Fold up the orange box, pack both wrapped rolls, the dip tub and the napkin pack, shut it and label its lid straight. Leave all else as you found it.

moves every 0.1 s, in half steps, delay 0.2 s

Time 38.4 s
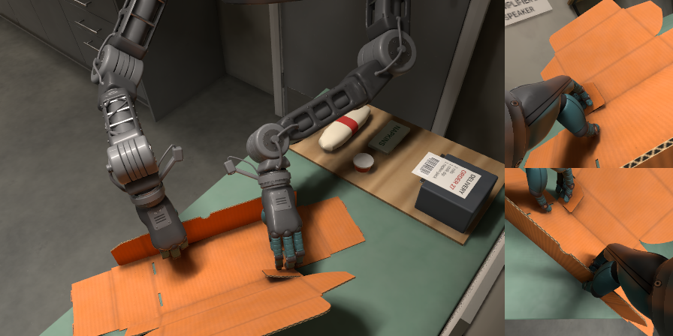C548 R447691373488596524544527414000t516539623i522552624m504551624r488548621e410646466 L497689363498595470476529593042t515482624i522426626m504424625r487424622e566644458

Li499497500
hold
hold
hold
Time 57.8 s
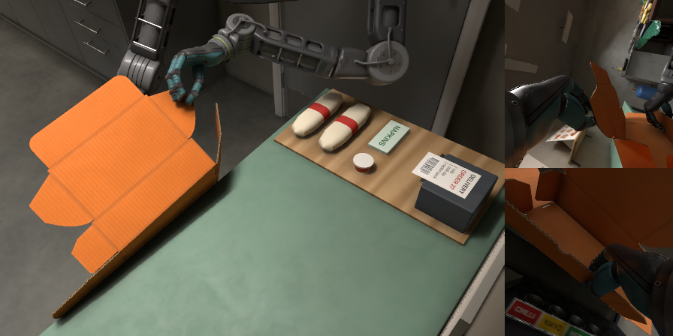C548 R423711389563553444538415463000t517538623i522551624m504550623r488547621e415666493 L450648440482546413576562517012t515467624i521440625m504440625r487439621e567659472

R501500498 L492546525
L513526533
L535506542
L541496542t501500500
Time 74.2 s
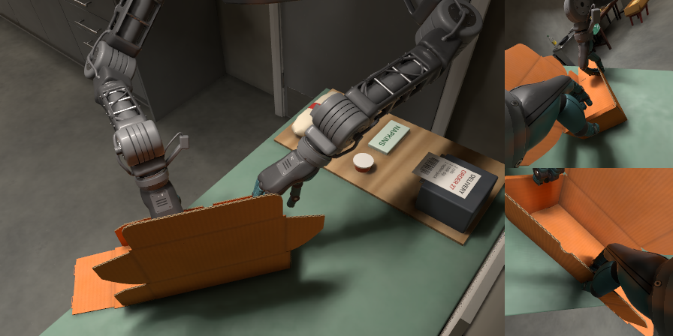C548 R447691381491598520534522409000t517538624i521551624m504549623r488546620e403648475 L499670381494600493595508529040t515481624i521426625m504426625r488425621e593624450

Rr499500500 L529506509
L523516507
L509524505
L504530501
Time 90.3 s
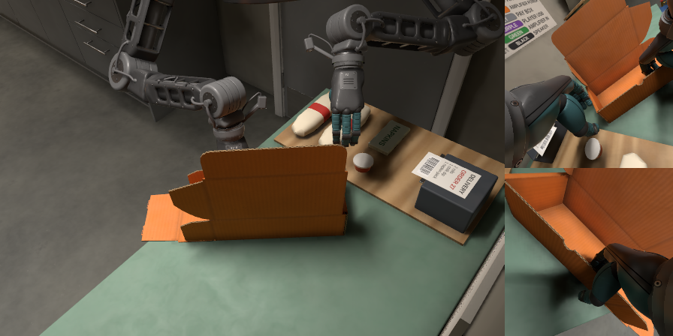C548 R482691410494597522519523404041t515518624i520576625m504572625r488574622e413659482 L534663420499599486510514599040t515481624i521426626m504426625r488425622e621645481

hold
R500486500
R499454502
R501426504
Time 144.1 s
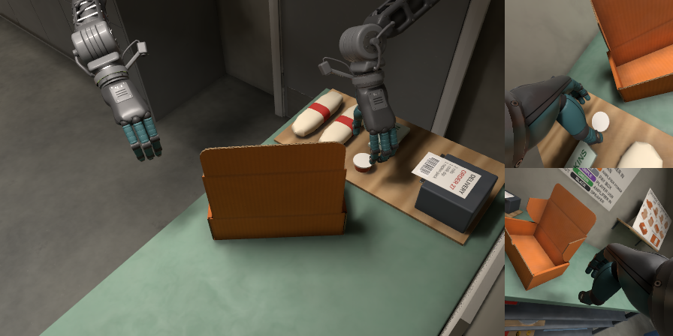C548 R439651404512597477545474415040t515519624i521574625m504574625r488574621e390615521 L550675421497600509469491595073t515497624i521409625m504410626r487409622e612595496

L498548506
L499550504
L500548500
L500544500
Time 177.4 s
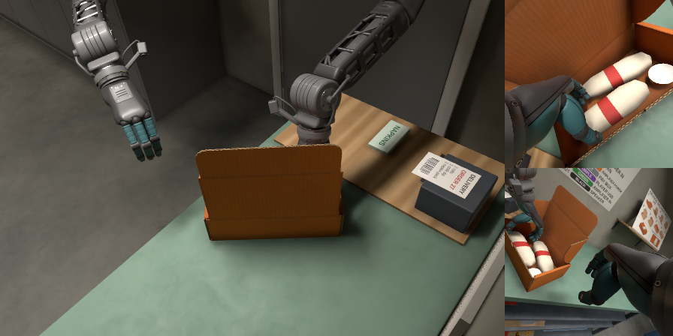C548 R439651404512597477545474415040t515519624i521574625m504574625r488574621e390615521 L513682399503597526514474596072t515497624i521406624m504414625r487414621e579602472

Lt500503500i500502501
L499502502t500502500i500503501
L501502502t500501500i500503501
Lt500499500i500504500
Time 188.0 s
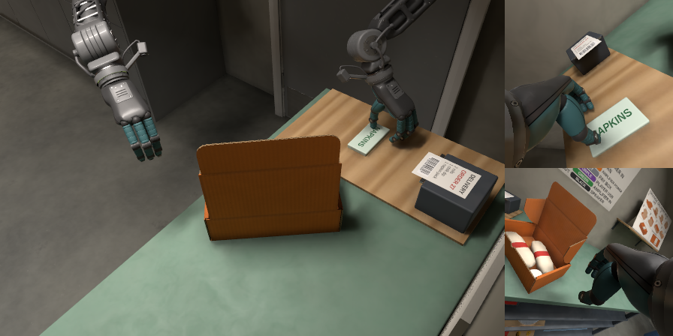C548 R439651404512597477545474415040t515519624i521574625m504574625r488574621e390615521 L569689443499600500432499573049t511497624i521436624m504432624r487427621e617595508

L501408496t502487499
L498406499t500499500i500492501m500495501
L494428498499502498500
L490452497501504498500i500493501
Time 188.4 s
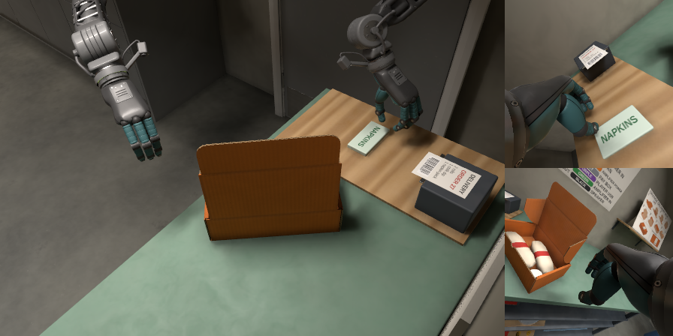C548 R439651404512597477545474415040t515519624i521574625m504574625r488574621e390615521 L570675443502600498431503573027t515476624i521436624m504432624r487427621e623586508

L483470493500506500500m500499500
L472478487500510500500
L449488476500518500500
L427496465500526500500
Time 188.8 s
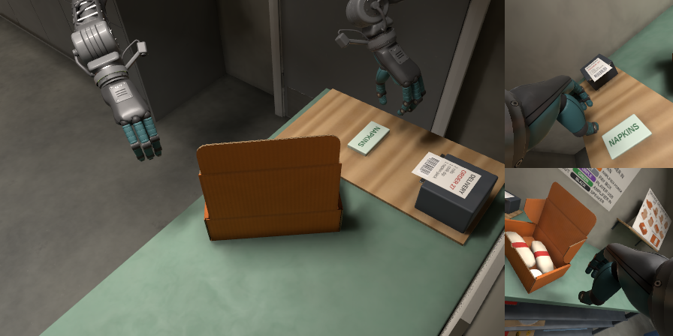C548 R439651404512597477545474415040t515519624i521574625m504574625r488574621e390615521 L567665442502600498434503575036t515479624i521428626m504427625r487427621e623585506

L410500458500532500500e461542465
L403500456500536500500
L400500452500538500500
L399502454500538500500
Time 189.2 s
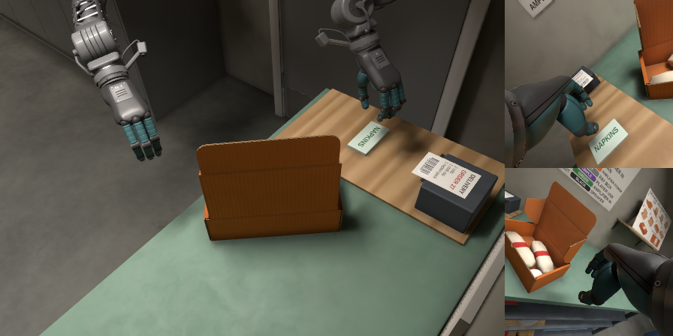C548 R439651404512597477545474415040t515519624i521574625m504574625r488574621e390615521 L550663435502600497451503587036t515479624i521428626m504427625r487427621e615594499

L400500452499536502500
L402500451499536502500e446522452
L403500449499532502500
L403502447499526502500
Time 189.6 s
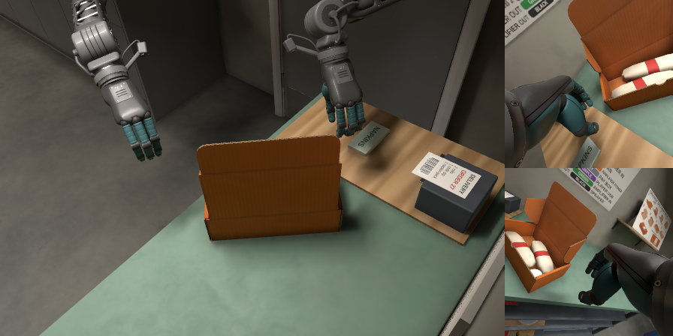C548 R439651404512597477545474415040t515519624i521574625m504574625r488574621e390615521 L528663424501600497477503597036t515479624i521428626m504427625r487427621e603601490

L404504445499520502500
L407504440500516500500
L410504439500512500500e415506451
L412504439499512502500e416500453
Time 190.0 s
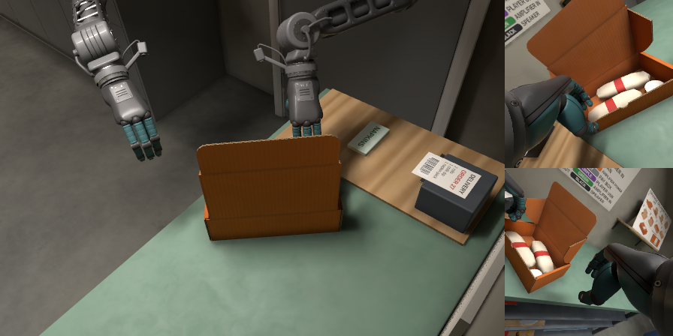C548 R439651404512597477545474415040t515519624i521574625m504574625r488574621e390615521 L510663414500600497494503600036t515479624i521428626m504427625r487427621e591605482

L429504451499510502500e429498466
L448506465499506502500
L468510475
L482516484498502499500
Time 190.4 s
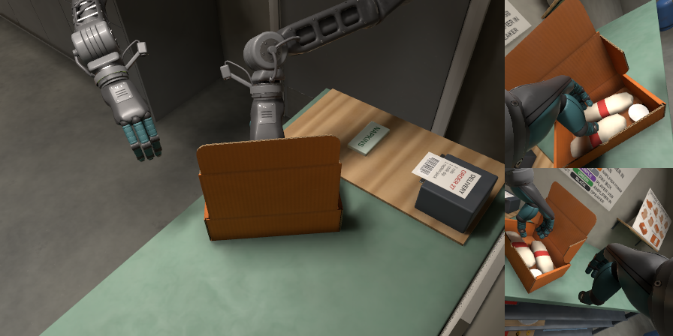C548 R438651404512597477545474415040t515519624i521574625m504574625r488574621e390615521 L490664401500600497504503600036t515479624i521428626m504427625r487427621e570605472

L491520489
L495528490
L497544489
L501558490
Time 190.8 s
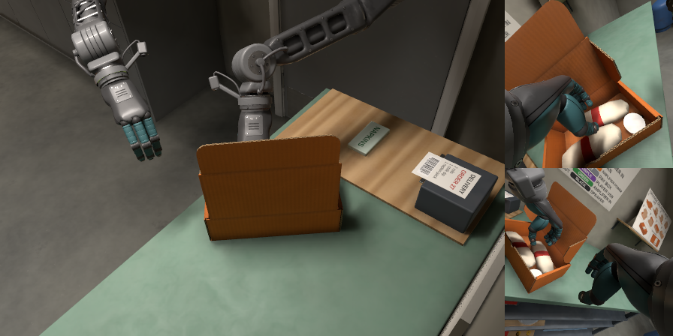C548 R439651404512597477545474415040t515519624i521574625m504574625r488574621e390615521 L486668397500600497505503600036t515479624i521428626m504427625r487427621e565606471

L501560496
L502554501
L499534502
hold
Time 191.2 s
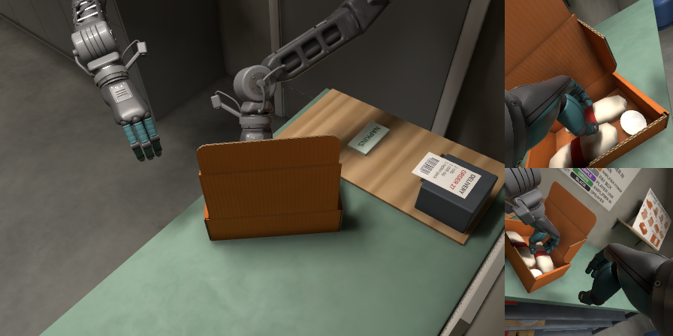C548 R439651404512597477545474415040t515519624i521574625m504574625r488574621e390615521 L486680396500600497505503600036t515479624i521428626m504427625r487427621e560608473

hold
hold
Lt500506500i500493500m500494500r500494500
Lt500515500i500482499m500485500r500486500
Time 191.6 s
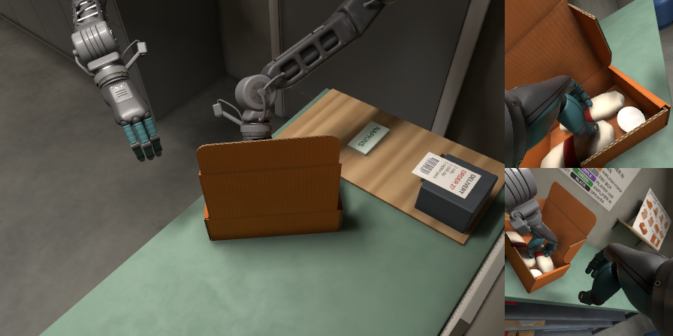C548 R439651404512597477545474415040t515519624i521574625m504574625r488574621e390615521 L486682395500600496505504600036t515479624i521428625m504427625r487427621e560608473

Li500480499r500486500
Lm500487500
Li500498500m500491500
Li500504501m500494500
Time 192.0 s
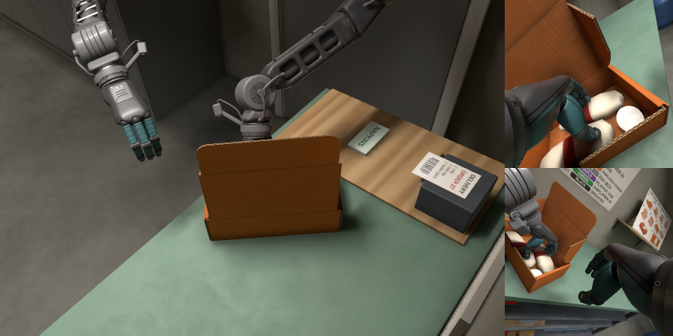C548 R439651404512597477545474415040t515519624i521574625m504574625r488574621e390615521 L486682396500600496505504600067t515493624i521408625m504413625r487413622e560609473

Lm500500501
Lm500503500
L500498500m500504500
L499488502m500503500e509492492
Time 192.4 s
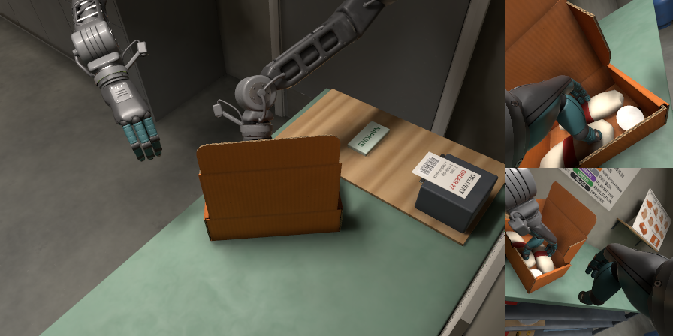C548 R439651404512597477545474415040t515519624i521574625m504574625r488574621e390615521 L486683396500600497505503600068t515494624i521412625m504409625r487412622e560609473

L499476502e513490491
L498470499
L498474501
L497484503
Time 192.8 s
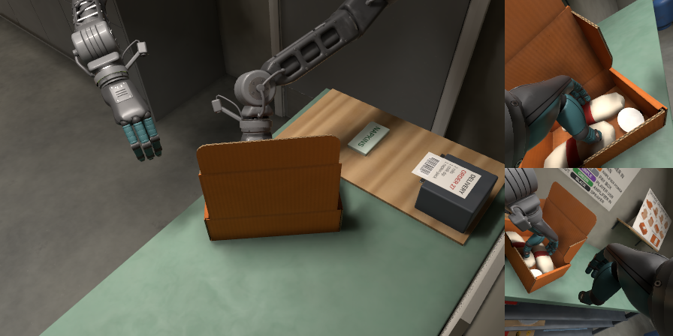C548 R439651404512597477545474415040t515519624i521574625m504574625r488574621e390615521 L485678396500600496505504600067t515494624i521412625m504412625r487412622e562607472

hold
L500500500
hold
L500496500t500503500i500497500m500497500r500497500
L499476504
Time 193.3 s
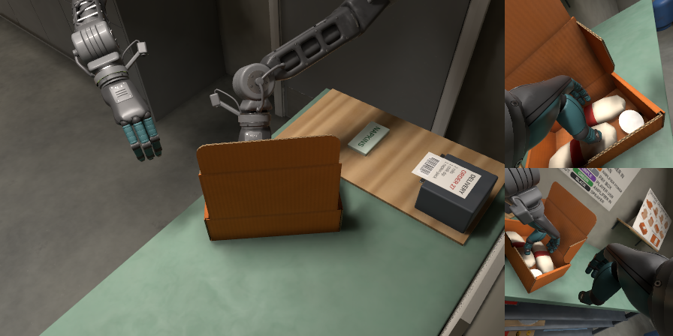C548 R439651404512597477545474415040t515519624i521574625m504574625r488574621e390615521 L485676396500600496505503600067t515494624i521412625m504412625r487412622e562607472

L500456506
L504458507
L509470511
L512480514
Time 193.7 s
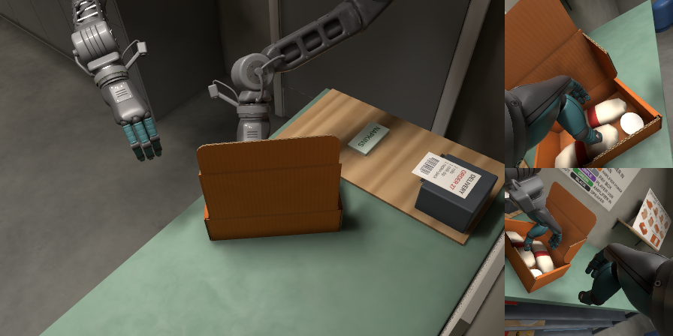C548 R439651404512597477545474415040t515519624i521574625m504574625r488574621e390615521 L486669398500600496505504600072t515496624i521409626m504409625r487409622e565606472

L521486515500498500500
L536490526500494500500
L555490538500492500500
L571490549502492501500e575496527
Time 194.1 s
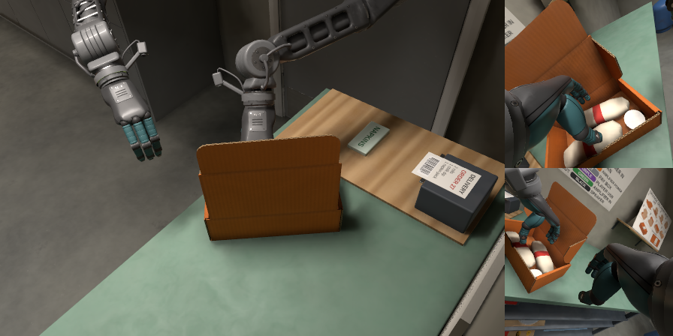C548 R438651404512597477545474415040t515519624i521574625m504574625r488574621e390615521 L490666402500600496503504600072t515497624i521409626m504409625r487409622e572606474

L581490556502490499500e582490532
L586490560501488498500e584488540
L586492562500486500500e580486546
L586496560500480500500e571484547
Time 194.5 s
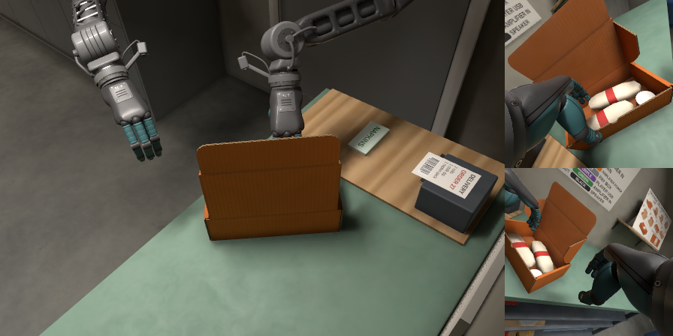C548 R439651404512597477545474415040t515519624i521574625m504574625r488574621e390615521 L507663413500600496495504600072t515497624i521409626m504409625r487409622e589605481

L585498556500474500500e560484543
L581502550502468499500
L578506547502466499500
L574506546500464500500
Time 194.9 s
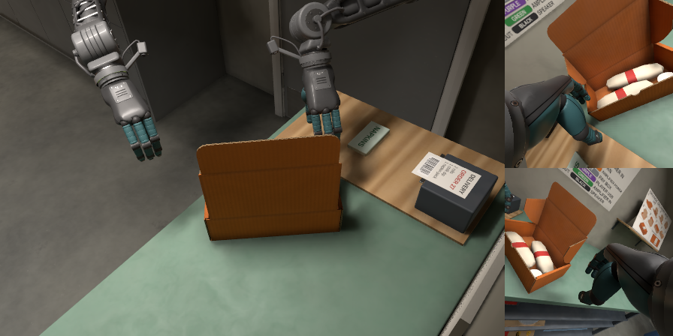C548 R439651404512597477545474415040t515519624i521574625m504574625r488574621e390615521 L526663425501600497476503597072t515497624i521409626m504409625r487409622e603601491

L574508546500464500500
L574508546501464498500
L572506545501464498500
L565506541501468498500
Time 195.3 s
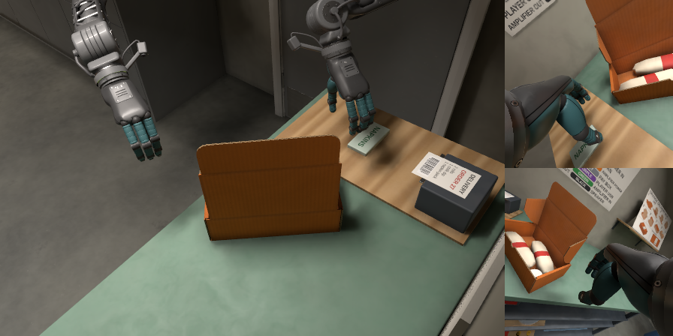C548 R439651404512597477545474415040t515519624i521574625m504574625r488574621e390615521 L543665435501600497451503587072t515497624i521409626m504409625r487409622e611599499

L556508534501474498500e523480520
L540516525500480500500e515484511
L526526516500486500500
L514542509
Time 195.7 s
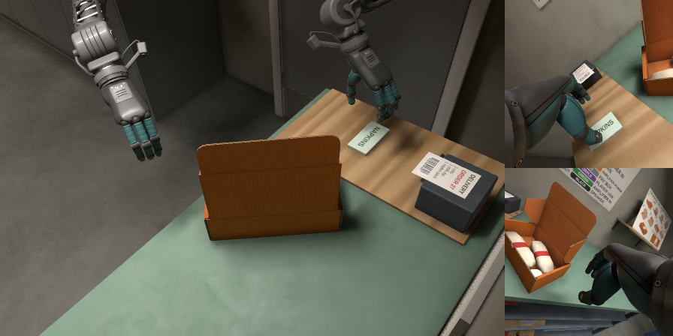C548 R439651404512597477545474415040t515519624i521574625m504574625r488574621e390615521 L555667443502600497434504575072t515497624i521409626m504409625r487409622e616594504

L505550504
L499534502
hold
hold
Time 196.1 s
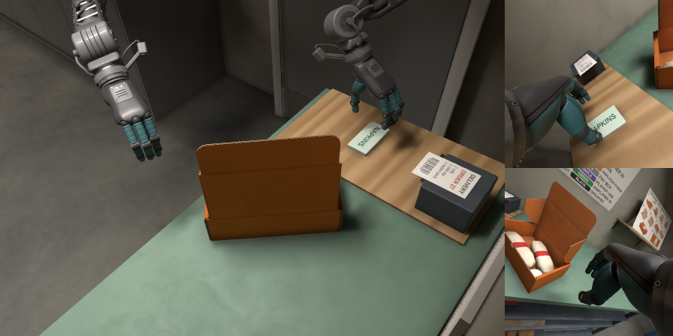C548 R438651404512597477545474415040t515519624i521574625m504574625r488574621e390615521 L557675444502600497432504573072t515497624i521409626m504409625r487409622e615597506

hold
L502522499t500505500i500496500m500496500r500495500
L505546497
L502554499
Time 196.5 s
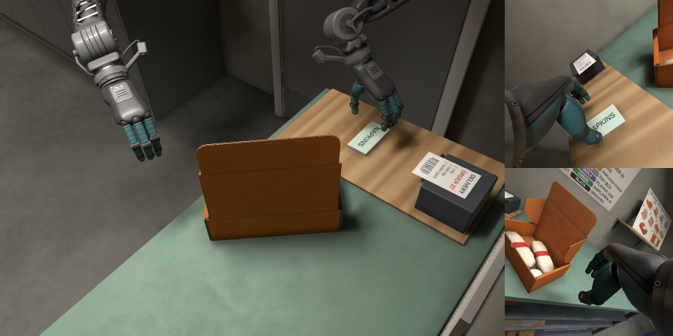C548 R439651404512597477545474415040t515519624i521574625m504574625r488574621e390615521 L557677444502600497432504574074t515498624i521408626m504409625r487408622e614598506

L502550499
L502546501
L502540501
L500524500
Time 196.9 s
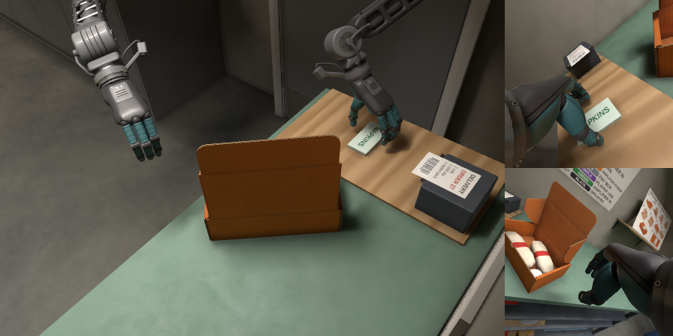C548 R438651404512597477545474415040t515519624i521574625m504574625r488574621e390615521 L557687444502600497432504574081t515501624i521406626m504406625r487404622e612601507

L500508500
hold
hold
Lt501492501i500505500m500506500r500506500
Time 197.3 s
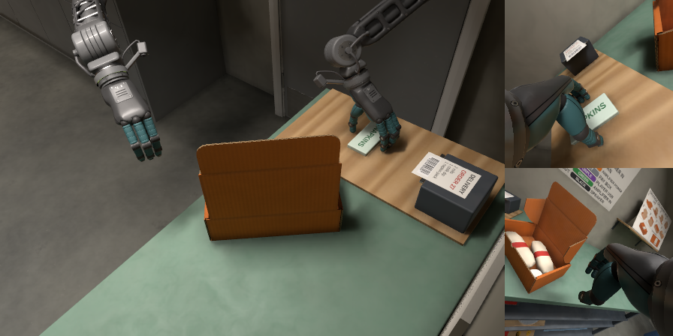C548 R439651404512597477545474415040t515519624i521574625m504574625r488574621e390615521 L557691444502600497432503574081t514502624i521406626m504406625r487404622e610603507

Lt501486500i500511500m500512500r500512500
Li500511500m500512500r500512500
Lt500488500i500511500m500512500r500512500
Lt500488500i500511500m500511500r500512500
Lt500488500i500510500m500505500r500505500
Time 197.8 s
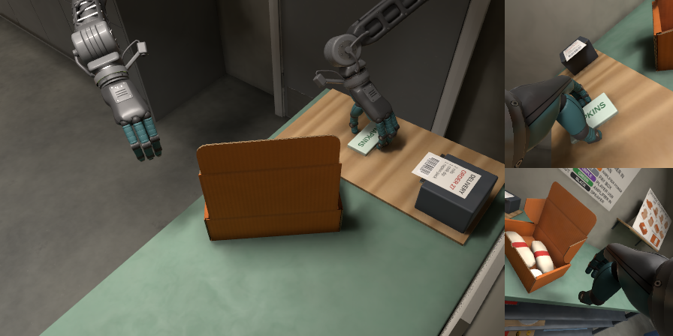C548 R439651404512597477545474415040t515519624i521574625m504574625r488574621e390615521 L557691444502600498432503574058t515491624i521418626m504419625r487418622e610603507

Lt501500500i500501500m500501500r500505500
Lt501494499i500501499m500501499r500503500
Lt501489499i500504499m500503499
Lt501484499i500507499
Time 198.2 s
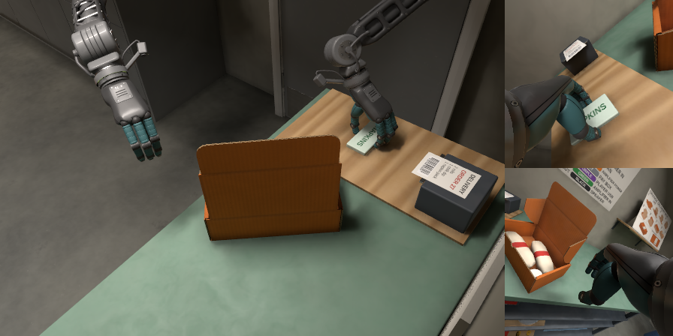C548 R439651404512597477545474415040t515519624i521574625m504574625r488574621e390615521 L557691444502600498432503574053t515490624i521422626m504423625r487425622e610603507

hold
Lt500483498i500509499m500505499
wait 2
L501460498r500503499e513482491
L501420498e526466489
L501402498
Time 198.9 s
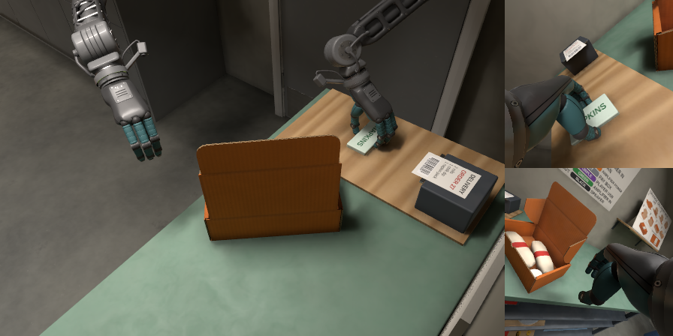C548 R438651404512597477545474415040t515519624i521574625m504574625r488574621e390615521 L557690444502600498432503574050t515489624i521423625m504424625r487425622e611602507

L498406499
L494428498
L494452494500502500500
L486468491502506501500
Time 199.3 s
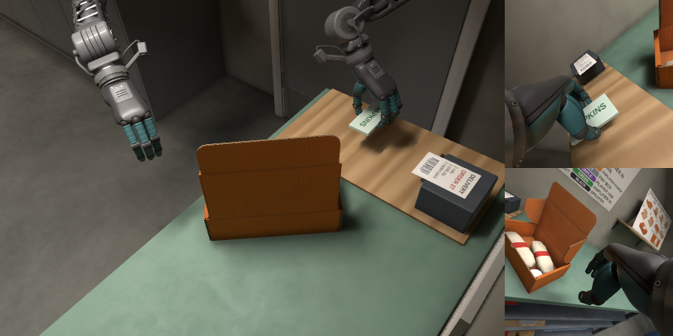C548 R439651404512597477545474415040t515519624i521574625m504574625r488574621e390615521 L557670444502600497432504574050t515489624i521423625m504424625r487426621e616595506

L479476487502510499500
L460486475500518500500
L442494463500528500500
L430498455500534500500e469522465
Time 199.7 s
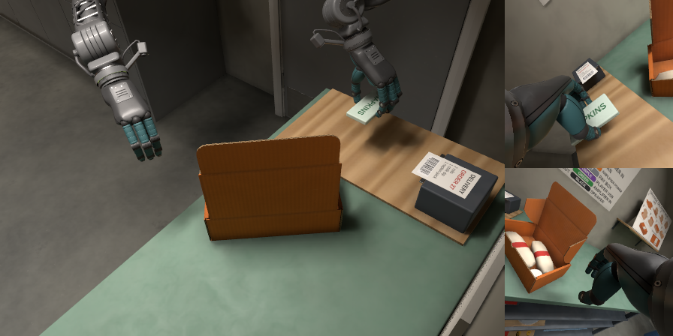C548 R439651404512597477545474415040t515519624i521574625m504574625r488574621e390615521 L553664441502600498437503577050t515489624i521423625m504424625r487426621e615595503

L424500454500536500500e464520462
L422500453499536502500e461518463
L423498451499536502500e461516463
L423500451500538500500e460516460
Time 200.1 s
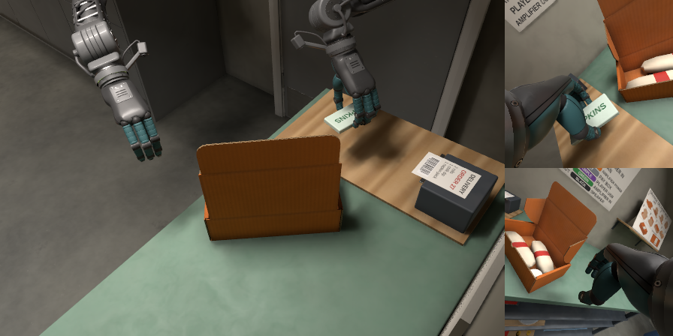C548 R439651404512597477545474415040t515519624i521574625m504574625r488574621e390615521 L538663432502600497458503591050t515489624i521423625m504424625r487426621e607600495

L419500450500536500500e456514459
L416500447499532502500e446514456
L411500441499526502500e436514455
L409504441499518502500e426514454
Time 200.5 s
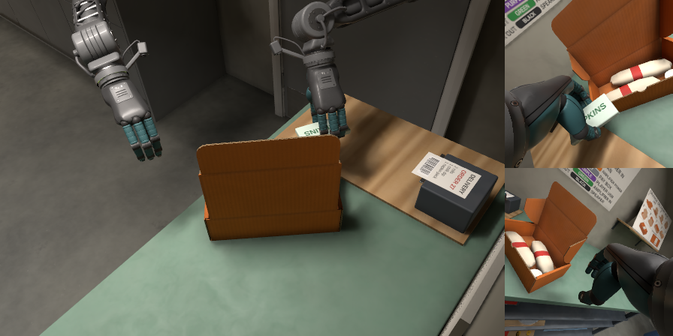C548 R439651404512597477545474415040t515519624i521574625m504574625r488574621e390615521 L520663421501600497485503599050t515489624i521423625m504424625r487426621e597603486

L409504441499514502500
L411504441499512502500
L415504443500510500500
L434504455498508499500t499484499r501502500
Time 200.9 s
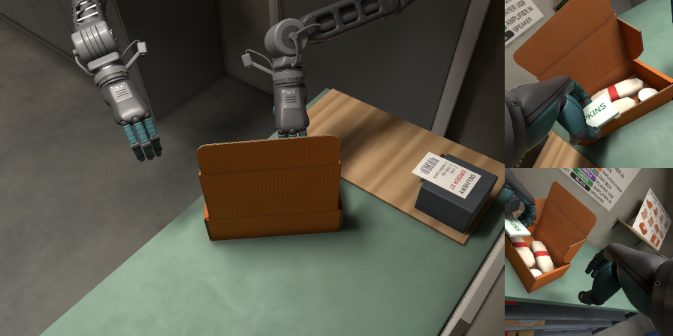C548 R438651404512597477545474415040t515519624i521574625m504574625r488574621e390615521 L500664408500600497499503600050t515489624i521423625m504424625r487426621e579606476

L455506469498506501500
L475512480499504502500
L484516485
L491520489
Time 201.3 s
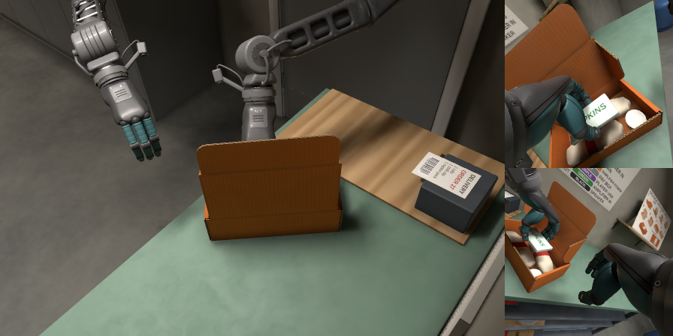C548 R439651404512597477545474415040t515519624i521574625m504574625r488574621e390615521 L487665399500600497504503600050t514489624i521424625m504424625r488425622e567606472

L496526493
L499542491e485502500
L499556489
L502558492
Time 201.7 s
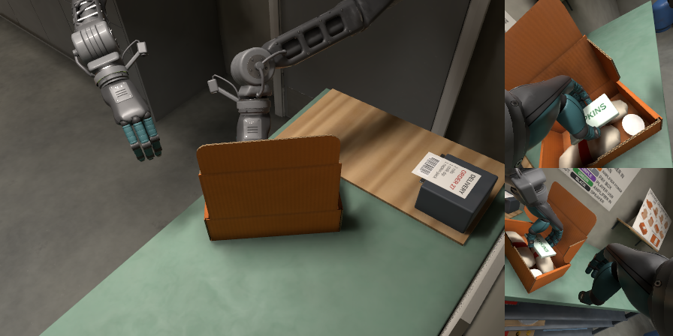C548 R439651404512597477545474415040t515519624i521574625m504574625r488574621e390615521 L485670397500600497505503600050t514489625i521424625m504424625r488425622e564606471

L502554501500502500500
L501534502
hold
hold
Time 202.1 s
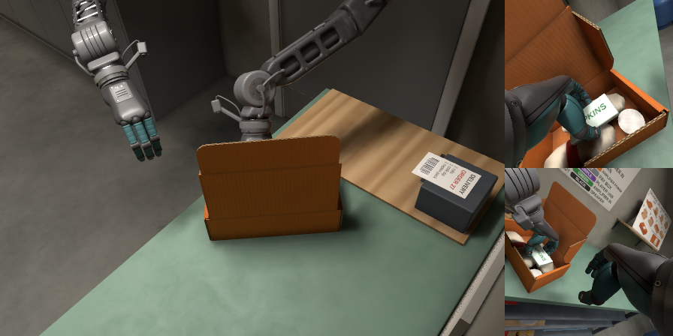C548 R439651404512597477545474415040t515519624i521574625m504574625r488574621e390615521 L485682396500600497506503600050t514489625i521424625m504424625r488425622e560608473

Lt501484498i499508499
Lt501488499i499506500m500503500
Lt500496500i500502500m500501500r500501500
Lt500501500i501499500m500499500r500499500
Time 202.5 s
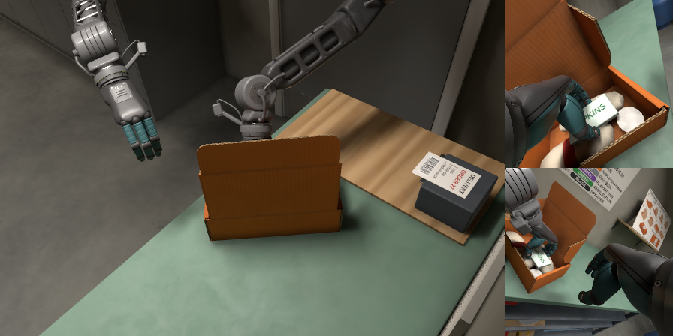C548 R439651404512597477545474415040t515519624i521574625m504574625r488574621e390615521 L485682395500600497506503600049t514488624i521424625m504424625r488425622e560608473

Lt500503500i501497500m500497500r500497500
Lt500504500i500495500m500495500r500495500
Lt500507500i500489500m500488500r500487500
Lt501504500i500492500m500487500r500489500
